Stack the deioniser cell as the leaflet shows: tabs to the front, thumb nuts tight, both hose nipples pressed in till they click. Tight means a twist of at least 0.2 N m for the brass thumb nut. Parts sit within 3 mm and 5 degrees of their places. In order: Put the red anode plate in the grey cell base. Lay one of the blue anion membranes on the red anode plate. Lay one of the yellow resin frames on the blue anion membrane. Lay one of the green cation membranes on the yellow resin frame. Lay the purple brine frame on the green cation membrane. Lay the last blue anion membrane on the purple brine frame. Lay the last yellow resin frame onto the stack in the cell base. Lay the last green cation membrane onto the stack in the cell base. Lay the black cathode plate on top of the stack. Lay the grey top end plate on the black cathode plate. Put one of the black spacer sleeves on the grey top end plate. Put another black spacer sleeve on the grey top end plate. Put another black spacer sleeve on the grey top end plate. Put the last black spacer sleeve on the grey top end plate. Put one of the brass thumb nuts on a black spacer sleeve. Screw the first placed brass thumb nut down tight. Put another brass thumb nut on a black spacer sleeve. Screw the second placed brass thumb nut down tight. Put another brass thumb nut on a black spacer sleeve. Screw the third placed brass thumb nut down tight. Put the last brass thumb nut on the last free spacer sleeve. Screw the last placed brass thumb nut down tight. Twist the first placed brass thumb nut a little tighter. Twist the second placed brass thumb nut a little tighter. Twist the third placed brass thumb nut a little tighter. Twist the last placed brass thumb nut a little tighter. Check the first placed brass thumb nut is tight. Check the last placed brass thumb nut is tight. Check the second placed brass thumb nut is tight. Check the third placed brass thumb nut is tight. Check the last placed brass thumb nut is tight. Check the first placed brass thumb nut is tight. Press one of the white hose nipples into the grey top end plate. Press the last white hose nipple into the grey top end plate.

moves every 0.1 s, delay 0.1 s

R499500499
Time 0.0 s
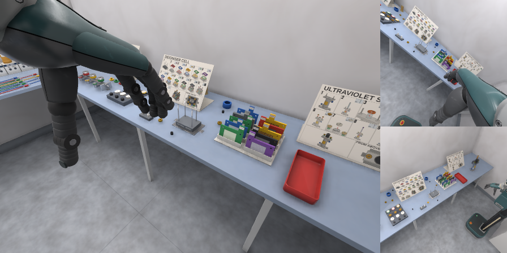C537 R477533295500600499554501584096t515488623i521606624m504606625r487607622l472604602e544485251 E533537

hold
Ri501500500r500489501l500498501
Ri502500500m501500500r500458494l502476507
Rm502500500r502436467l506446496
Rm502500500r503448447l507438468
Ri501500500r502475456l504461454
Rl502488462
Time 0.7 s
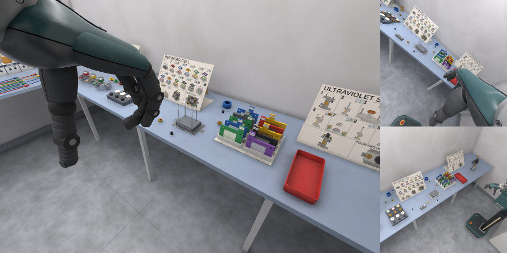C537 R477534295500600499554501584096t515488623i523606624m506606625r490540581l478542587e544485251 E533537

Rl500500484
Rr500501495l501501494
R499498499
R499493499e500493500
R499485499e500485500
